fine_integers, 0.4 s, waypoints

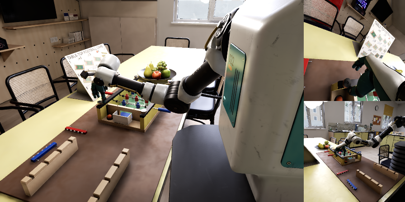R 528 -534 871, 4 -4 -100, 70 -71 5, 56, tips 10 11 124, 24 82 125, 6 82 125, -10 40 66, -21 39 60. Base. Camera 166 289 1286, 11 -89 -45, -99 -13 0
52836,-53398,87057,28598,11763,319,5642,965,1078,12404,2351,8228,12529,628,8213,12531,-999,4021,6572,-2105,3896,5955,0,0,0

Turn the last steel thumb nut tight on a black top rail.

52927,-52114,87089,28657,11770,325,5791,1513,1045,12410,2349,8246,12529,624,8265,12532,-1006,4043,6577,-2073,3889,5949,4,10,5
